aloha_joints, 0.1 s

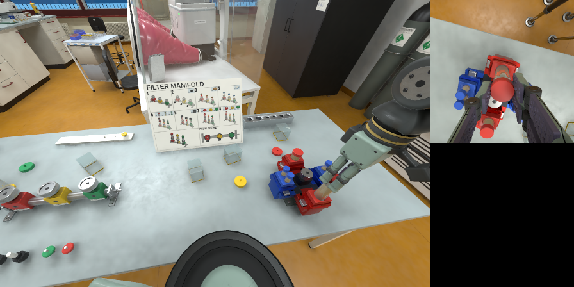R joints 106 107 -63 119 119 -104 -14, 496 -243 212, 0 0 -100, -56 83 0, 31. Torso joints 617. Base. Head 11 46. Camera 235 16 548, 68 14 -72, 20 -98 0
[1.858, 1.867, -1.097, 2.081, 2.071, -1.808, -0.242, 0.25, 0.617, 0.000, 0.000, 0.000, 0.201, 0.801]

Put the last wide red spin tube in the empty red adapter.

[1.869, 1.837, -1.151, 2.131, 2.024, -1.762, -0.235, 0.00, 0.617, 0.000, 0.000, 0.000, 0.200, 0.801]
